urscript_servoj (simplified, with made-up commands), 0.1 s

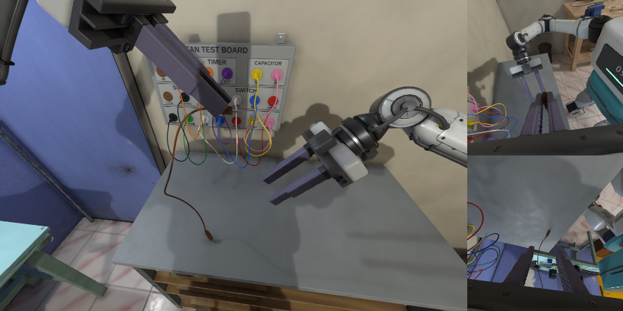R joints 75 57 -66 113 -63 70 137, 403 -88 197, -6 70 -71, -100 -8 1, 48. L joints 92 30 -44 95 -60 96 -21, 380 21 409, -14 -70 -71, -98 19 0, 11. Torso joints 304. Base. Head 0 40. Camera 155 0 503, 77 0 -64, 0 -100 0
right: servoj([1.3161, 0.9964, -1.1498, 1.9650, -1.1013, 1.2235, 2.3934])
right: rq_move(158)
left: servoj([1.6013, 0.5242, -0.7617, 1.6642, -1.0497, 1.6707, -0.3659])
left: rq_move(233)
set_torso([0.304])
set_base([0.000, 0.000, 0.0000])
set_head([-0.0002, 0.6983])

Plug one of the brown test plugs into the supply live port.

left: servoj([1.6490, 0.5025, -0.7585, 1.6241, -1.0441, 1.6880, -0.3519])
left: rq_move(255)
set_base([0.000, 0.000, -0.0002])
